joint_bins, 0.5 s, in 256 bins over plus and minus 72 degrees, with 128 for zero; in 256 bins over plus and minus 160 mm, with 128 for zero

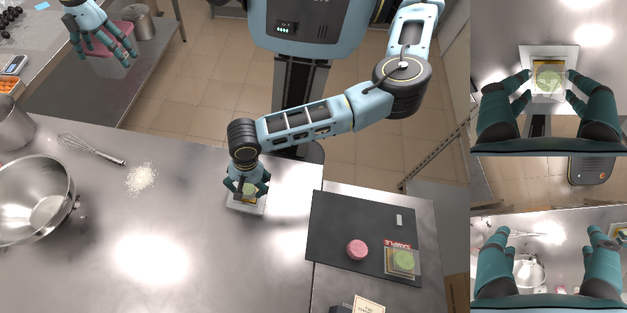R joints 18 116 -4 105 118 -97 -78, 361 -447 1168, 0 0 -100, 0 100 0, 112, tips 19 -66 131, 19 66 131, -19 66 131, -19 -66 131. L joints 88 2 -103 68 -87 77 -20, 494 -43 912, 0 1 -100, 7 -100 -1, 48, tips 19 32 131, 19 -32 131, -19 -32 131, -19 32 131. Torso joints 727. Base. Camera 788 69 1574, -48 -22 -85, -32 95 -7

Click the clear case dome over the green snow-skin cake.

128 128 128 128 128 128 128 255 128 128 128 128 128 128 128 128 128 128 128 128 126 127 127 127 127 127 128 79 128 128 128 128 128 128 128 128 128 128 128 128 128 128 128 128
